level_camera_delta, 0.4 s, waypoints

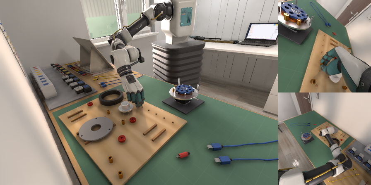R -38 357 553, 0 100 0, 49 0 -87, 3, tips 15 38 124, 24 58 126, 6 56 125, -10 40 63, -21 39 57. Base. Camera 387, -4 48 88, 100 9 0

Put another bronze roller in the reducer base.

R500476500500499500497t501504499i499496499m500498499r500501496l500500498 B500500500
